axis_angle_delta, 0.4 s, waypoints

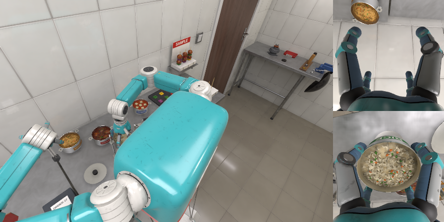R 306 -14 121, -1 0 -100, 92 39 -1, 104, tips 0 -59 124, 59 0 123, 0 58 123, -57 0 123. L 494 247 248, 68 -11 -72, -40 77 -50, 125, tips 0 69 123, 69 0 124, 0 -69 124, -69 0 124. Base. Camera -132 341 863, 35 -62 -70, -84 -54 6

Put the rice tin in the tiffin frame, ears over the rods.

right position: -0.1 0.0 -5.6; rotation: 0.92 -0.25 0.30 0.1; gripper: 8.9; thumb: 0.0 1.4 0.1; index: -2.8 0.0 0.0; middle: -0.1 -2.7 -0.1; ring: 2.7 0.0 -0.1
left position: 0.0 0.0 0.0; gripper: 12.5; thumb: 0.0 0.0 0.0; index: 0.0 0.0 0.0; middle: 0.0 0.0 0.0; ring: 0.0 0.0 0.0
base: 0.0 0.0 0.0
